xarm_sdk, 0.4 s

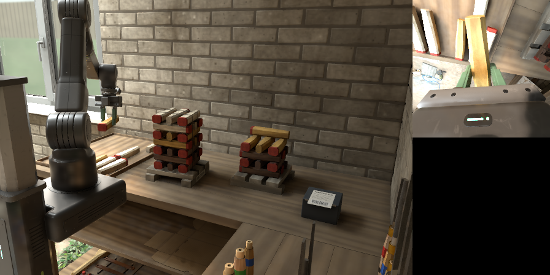R 473 233 222, -18 -6 -98, 35 -94 0, 39. Base. Camera -689 -893 625, 84 45 -29, 48 -88 1
arm.set_servo_cartesian([473.3, 232.7, 222.4, -179.8, 11.1, 20.4])
arm.set_gripper_position(303)
base.move(0.0, 0.0, 0.0)

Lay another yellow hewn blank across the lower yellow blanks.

arm.set_servo_cartesian([499.9, 151.4, 283.9, -180.3, 11.4, 30.2])
arm.set_gripper_position(197)
base.move(0.0, 0.1, 0.0)
